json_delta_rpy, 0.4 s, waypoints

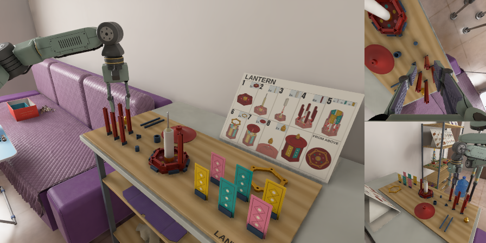R 705 -192 189, 0 0 -100, -65 76 0, 40. Base. Camera 116 -719 480, 82 38 -43, 42 -91 0

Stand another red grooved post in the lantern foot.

{"arm": {"position": {"x": 4.5, "y": 11.2, "z": -15.8}, "rotation": {"roll": 0.2, "pitch": 0.0, "yaw": 0.0}}}
